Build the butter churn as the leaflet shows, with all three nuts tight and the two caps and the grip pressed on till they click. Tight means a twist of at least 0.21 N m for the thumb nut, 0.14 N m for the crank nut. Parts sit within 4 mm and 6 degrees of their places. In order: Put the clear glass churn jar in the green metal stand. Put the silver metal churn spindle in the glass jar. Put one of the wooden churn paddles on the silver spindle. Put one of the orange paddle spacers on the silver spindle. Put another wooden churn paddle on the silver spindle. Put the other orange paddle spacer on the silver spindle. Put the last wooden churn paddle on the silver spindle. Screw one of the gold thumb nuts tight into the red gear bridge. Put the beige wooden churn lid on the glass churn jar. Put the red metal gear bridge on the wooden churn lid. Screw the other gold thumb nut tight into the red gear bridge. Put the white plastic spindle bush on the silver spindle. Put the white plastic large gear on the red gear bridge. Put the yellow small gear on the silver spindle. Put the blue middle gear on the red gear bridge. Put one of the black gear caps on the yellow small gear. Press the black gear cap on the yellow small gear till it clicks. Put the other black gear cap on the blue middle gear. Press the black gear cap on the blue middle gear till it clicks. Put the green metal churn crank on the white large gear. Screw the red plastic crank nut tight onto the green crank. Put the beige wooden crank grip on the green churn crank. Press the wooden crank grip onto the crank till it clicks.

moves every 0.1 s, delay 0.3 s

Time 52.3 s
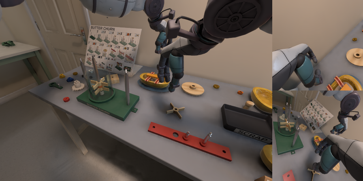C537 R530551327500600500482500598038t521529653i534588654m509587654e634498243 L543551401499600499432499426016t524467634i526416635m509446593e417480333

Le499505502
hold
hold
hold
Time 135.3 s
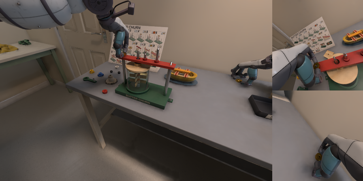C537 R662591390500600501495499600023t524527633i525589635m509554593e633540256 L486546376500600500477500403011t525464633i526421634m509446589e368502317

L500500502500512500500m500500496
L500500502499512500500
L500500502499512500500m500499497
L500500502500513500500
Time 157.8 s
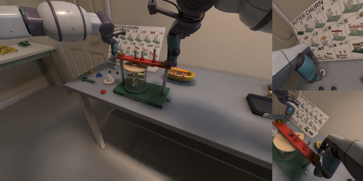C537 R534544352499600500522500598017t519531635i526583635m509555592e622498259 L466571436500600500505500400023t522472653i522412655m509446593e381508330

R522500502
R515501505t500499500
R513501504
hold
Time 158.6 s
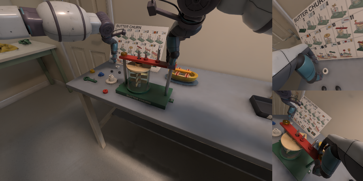C537 R535545349500600500520500598014t524533633i527580634m509555592e625498257 L466572436501600500505500400023t522472653i522412655m509446593e383508329

hold
Ri499502501
R501500500i500499500
R499499500i500498499 L499500500
R502499500
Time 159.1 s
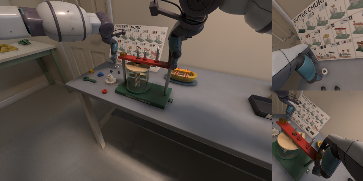C537 R538545349500600500522500598016t525533633i525585636m509555592e625498256 L466572436500600500505500400023t522472653i522412655m509446593e382508329

Ri500498499
Ri500499500
L501500500
hold
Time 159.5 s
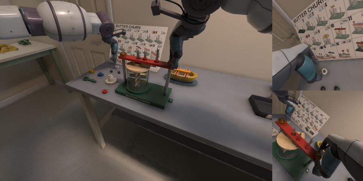C537 R538545349500600500522500598016t524533633i525584635m509555592e626499255 L467572436500600500505500400023t522472653i522412655m509446593e383508329

Rt500501500i500499500
Rt500504500i501495500
Rt500504500
Rt500504500i500500499
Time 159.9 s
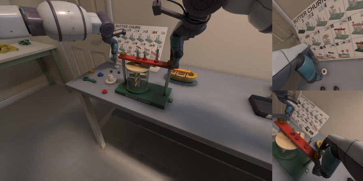C537 R539545349500600500522500598015t524533633i526583635m509555592e626499255 L467572436500600500505500400023t522472653i522412655m509446593e383508329

Rt500501499i500497498
Rt501508496i502490495m500500497
Rt501515493i503483492m500499496
Rt502517492i504481491m500500496
Rt501518492m500500496
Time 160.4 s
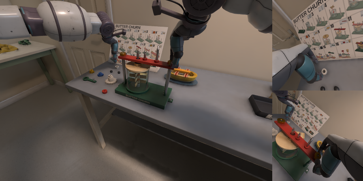C537 R539545349500600500522500598011t524536633i526581635m509555592e626499255 L467572436500600500505500400023t522472653i522412655m509446593e383508329

R499499499500504500500t501518492i503482492m500500496
R499499499501509500500m500500496e493491503
R499499499501511499500m500500496
R498499499500512499500
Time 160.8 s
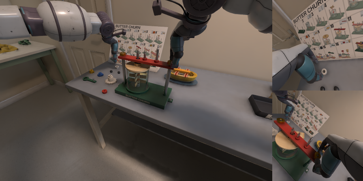C537 R539545349500600499523501597009t525537633i527579634m509554587e626499255 L467572436500600500505500400023t522472653i522412655m509446593e382508329

R498499499500512500500t503517492m500500496
R499499498500512500500
R499499498500512499500
R498499499500512499500m500501498
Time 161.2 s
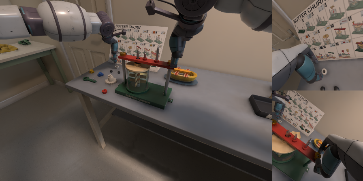C537 R539545349500600500539501592007t522538632i526578634m509554582e623495257 L467572436500600500505500400023t522472653i522412655m509446593e382508329

R497499499500512500500e489490506
R497499498500512500500
R497499498500512499500
R497499499500512499500
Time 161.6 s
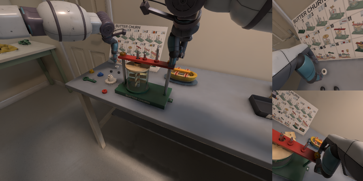C537 R539545348500600500554500584007t521539632i526577634m509555579e619493259 L467572436500600500505500400023t522472653i522412655m509446593e382508329

R497498498500513499500
R497499498500512500500t508516493
R496499499500509500500
R496498500500507499500t508518492i503482492
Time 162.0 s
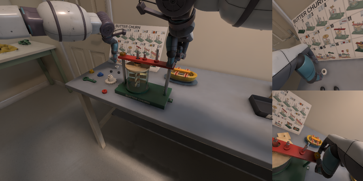C537 R539545348500600500567500574007t519539632i526577634m509555578e615491262 L467572436500600500505500400023t522472653i522412655m509446593e382508329

R495498501500505499500
R495498502499504499500
R494498503499504500500t507517492i503483493
R494499503500504500500
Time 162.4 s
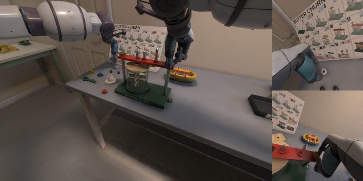C537 R539545347500600500576500565003t522541632i527575634m509555578e612490264 L467572436500600500505500400023t522472653i522412655m509446593e382508330

Rt505517492i503482491
R494499503
hold
hold
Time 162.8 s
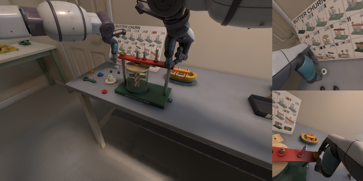C537 R539545347499600501580500560002t521542632i527574635m509555578e611490265 L467572436500600500505500400023t522472653i522412655m509446593e382508330

R498500501500500500500
hold
Rt507517492i504482491
hold
Rt506514493i503484493
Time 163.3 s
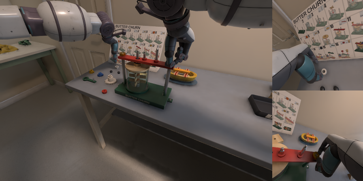C537 R539545347499600501580500560000t520544632i527573634m509555578e612490265 L467572436500600500505500400023t522472653i522412655m509446593e382508330

Rt502506497i501493497 L500508501
Rt500499500i500501500 L501517501
L502526500
Rt501499500i500500499 L501529500
Rt502498500i500500499 L501526501
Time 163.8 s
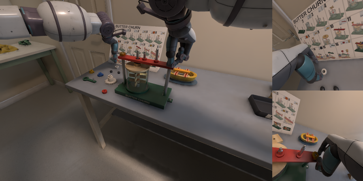C537 R540545347499600501580500560000t520546632i527571634m509555578e612490265 L467573436500600500505500400023t522472653i522412655m509446593e382508330

Rt502497500i500500499 L500520501
Rt503493500i500504499m500499502 L499511500
Rt505488500i499509499m500499507 L499504500
R496500502499497499500t506487501i499510500m500498509
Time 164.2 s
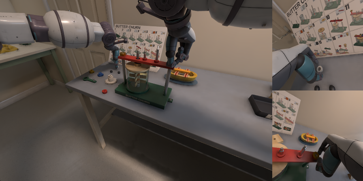C537 R539545347499600501580500560000t518544632i527574635m509555578e612490265 L468584436500600499505499400023t522472653i522412655m509446593e384511331

R495499503499494499500t506490501i499508501m500499509
R496500502500490500500t501499501i499502501m499500507
R499500501500486500500i500499501m499501505
R500500501500484500500t498504500m500501503
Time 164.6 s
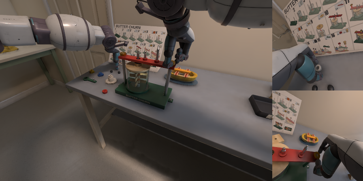C537 R539545347500600500579500561016t523532632i526583634m509554585e611490265 L468587436500600500505500400023t522472653i522412655m509446593e384511331

R499500502500483500500e512504491
R499500502500483500500t500501500i500499500
R499500501500483501500
R500500501500484501500
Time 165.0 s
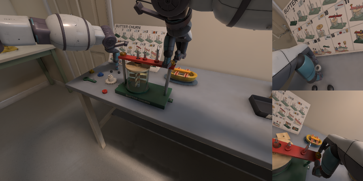C537 R537545348500600500566500575018t524531633i525585635m508554592e614492264 L468586436500600500505500400023t522472653i522412655m509446593e384511331

R500501502500484501500
R499500502500484501500
R499500502500485500500e511507492
R499501501500488500500
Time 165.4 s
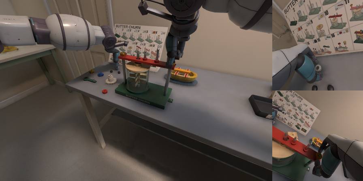C537 R537545349500600500546500589016t524532633i525584635m509554593e620495260 L468587436500600500505500400023t522472653i522412655m509446593e384511331

R500501500500492501500
R500500500500496501500
hold
hold
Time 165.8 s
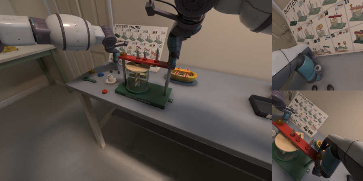C537 R537545349501600500526500597016t524532633i525584635m509554593e624498257 L468587436500600500505500400023t522472653i522412655m509446593e384511331

hold
hold
hold
hold
hold
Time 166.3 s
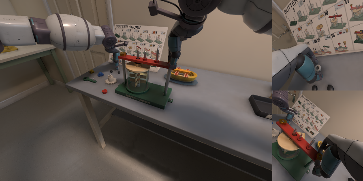C537 R537545349500600500522500597016t524532633i525584635m509554593e625499257 L468587436500600500505500400023t522472653i522412655m509446593e384511331

R498500500 L499500500
R496501500 L498501500
R496501500
hold
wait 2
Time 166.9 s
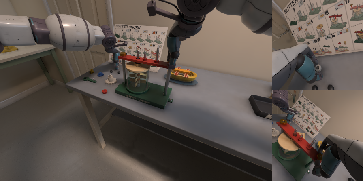C537 R536545349500600500523500597016t524532633i525584635m509554593e624499257 L468587436500600500505500400023t522472653i522412655m509446593e384511331

Rt500501500i500498500
R500500501t500504500i501495500
Rt500504500
R500500500t500504500i501495500
Ri499500500
Rt500502500i500501500
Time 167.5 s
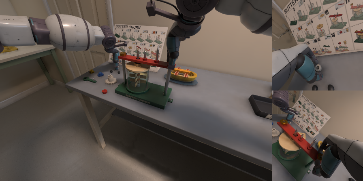C537 R536545350500600500523500597014t524534633i526582635m509554593e624499257 L468587436500600500505500400023t522472653i522412655m509446593e384512331

Rt501502498i501495498m500500499
Rt501509495i502487494m500500496
Rt502515493i504481491
Rt501515493i503482491m500500496
R500499499500501500500t501517493i503482492m500500496 L500499500
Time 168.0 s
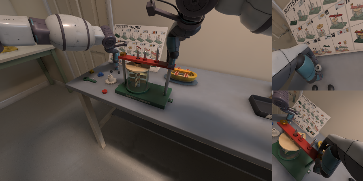C537 R536545350500600500523500597008t525538633i526579635m509554592e624499257 L468587436500600500505500400023t522472653i522412655m509446593e384512331

R500499499500505500500m500500496
R501499499501509500500m500500496
R500499499501511500500i502482491m500500496
R500499499500512500500e491491505
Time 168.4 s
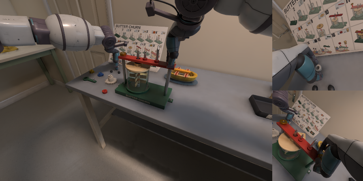C537 R535545350500600499524501597005t525539632i527576634m509554586e624499258 L468587436500600500505500400023t522472653i522412655m509446593e384511331

R501499499500512500500m500500496
R501499499500512500500
R502499498500512500500
R502499498500513500500m500501499
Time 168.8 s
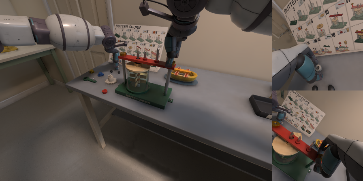C537 R535545350500600500539500592004t524540632i527575635m509554582e621496260 L468587436500600499505499400023t522472653i522412655m509446593e384511331

R502499498500513499500e490491505
R502499498500513499500
R503499498500513500500
R504499497500513500500t503514494
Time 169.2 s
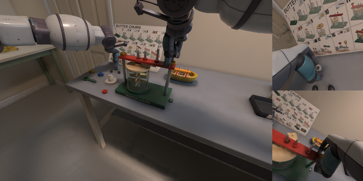C537 R535545350500600500555501584004t522540632i527575634m509555579e617494262 L468587436500600499505499400023t522472653i522412655m509446593e384511331

R503498496501512500500t500511495i502486492
R503498495501512500500t500511494
R504498495501513500500e492493503
R504498494501511500500
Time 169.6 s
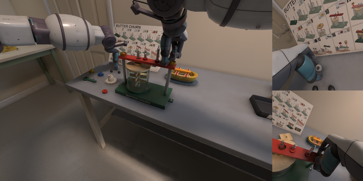C537 R535545350500600499568500573000t526545630i528572633m509555579e612491265 L468587436500600499505499400023t522472653i522412655m509446593e384511330

R503498494501507500500t500510495
hold
hold
R501499498500500500500
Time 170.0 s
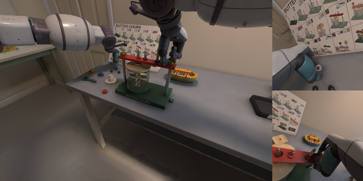C537 R535545351500600499579500562000t526546630i527571633m509555579e608489268 L468587436500600499505499400023t522472653i522412655m509446593e384511330

hold
Rt501514494i503485493
Ri503486494
R501499498500500500500t500514495
